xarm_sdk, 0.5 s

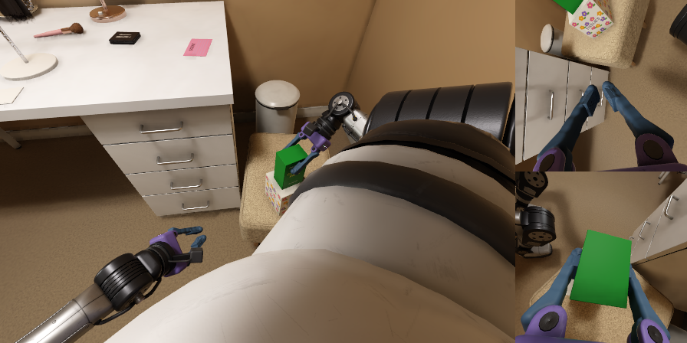R 281 -469 577, 32 65 -69, 90 -44 0, 57. L 346 -143 540, 12 -74 -66, -79 34 -51, 7. Camera 86 -59 1108, 37 -48 -79, -79 -61 0
right.set_servo_cartesian([281.1, -468.7, 577.2, 179.9, -46.1, 63.7])
right.set_gripper_position(482)
left.set_servo_cartesian([346.0, -142.9, 540.2, -142.3, -32.8, -136.1])
left.set_gripper_position(60)

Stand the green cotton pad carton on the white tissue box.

right.set_servo_cartesian([281.2, -468.8, 575.7, 179.9, -46.0, 63.8])
right.set_gripper_position(729)
left.set_servo_cartesian([346.0, -143.0, 540.1, -142.3, -32.8, -136.1])
left.set_gripper_position(73)
